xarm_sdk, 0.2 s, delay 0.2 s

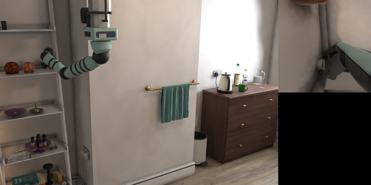R 746 179 1291, 45 -51 -73, 82 55 11, 21, tips 15 22 125, 23 71 126, 5 44 75, -11 40 66, -27 37 60. Base. Camera -1824 791 1703, 83 -50 -25, -51 -86 1
arm.set_servo_cartesian([746.5, 178.6, 1290.9, 171.2, 42.0, 118.0])
arm.set_gripper_position(182)
arm.move_thumb(14.7, 21.7, 124.6)
arm.move_index(22.6, 70.8, 126.0)
arm.move_middle(5.0, 43.7, 74.7)
arm.move_ring(-11.3, 40.4, 66.1)
arm.move_little(-27.0, 37.4, 59.9)
base.move(0.0, 0.0, 0.0)

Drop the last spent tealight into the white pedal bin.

arm.set_servo_cartesian([746.5, 178.6, 1308.9, 171.2, 42.0, 118.0])
arm.set_gripper_position(39)
arm.move_thumb(16.1, 34.3, 122.2)
arm.move_index(21.6, 59.5, 122.9)
arm.move_middle(5.0, 43.7, 69.9)
arm.move_ring(-11.4, 40.4, 61.5)
arm.move_little(-27.0, 37.4, 56.5)
base.move(-0.1, 0.0, 0.0)
